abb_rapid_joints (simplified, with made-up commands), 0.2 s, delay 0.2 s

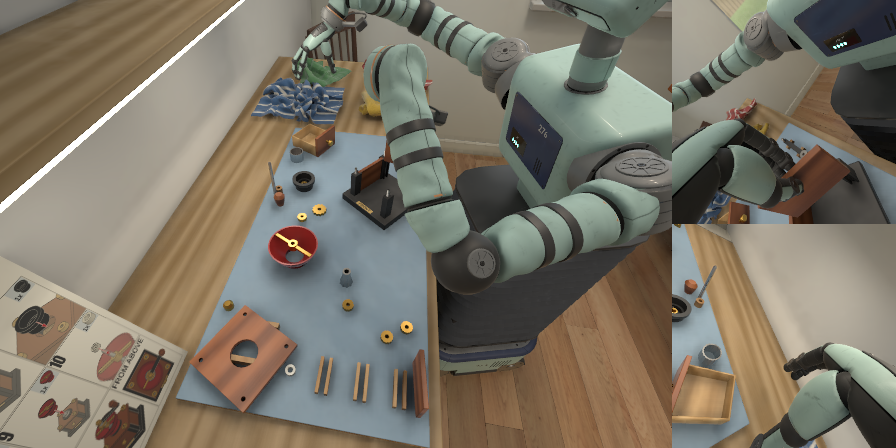R joints 75 83 -36 100 112 -91 49, 568 -322 201, 0 0 -100, 97 25 0, 81, tips 13 -10 103, 18 89 104, 3 90 105. L joints 86 36 -32 101 154 -121 8, 402 15 205, -3 0 -100, 52 86 -2, 3, tips 12 -32 104, 18 -46 105, 3 -48 105. Torso joints 180. Camera 598 555 594, -6 -65 -76, -100 9 0
T_ROB_R: MoveAbsJ [75.1,82.9,-36.3,99.5,111.9,-91.0,48.7], v10, fine, tool0;
T_ROB_R: g_MoveTo 80.6;
T_ROB_R: Set_thumb [12.6,-10.3,103.3];
T_ROB_R: Set_index [17.8,89.0,104.3];
T_ROB_R: Set_middle [3.4,89.6,105.3];
T_ROB_L: MoveAbsJ [86.3,35.6,-32.1,100.7,153.7,-120.8,8.4], v10, fine, tool0;
T_ROB_L: g_MoveTo 2.7;
T_ROB_L: Set_thumb [12.4,-31.8,104.4];
T_ROB_L: Set_index [17.8,-46.4,105.2];
T_ROB_L: Set_middle [3.4,-47.6,105.1];
Set_torso [179.6];

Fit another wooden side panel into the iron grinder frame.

T_ROB_R: MoveAbsJ [75.0,82.8,-36.3,99.5,111.8,-90.9,48.6], v10, fine, tool0;
T_ROB_L: MoveAbsJ [88.2,24.3,-36.4,93.4,155.7,-125.8,-0.7], v300, fine, tool0;
T_ROB_L: g_MoveTo 0.0;
T_ROB_L: Set_thumb [14.4,-48.1,98.1];
T_ROB_L: Set_index [16.8,-35.9,101.0];
T_ROB_L: Set_middle [3.9,-42.1,102.4];
Set_torso [180.4];
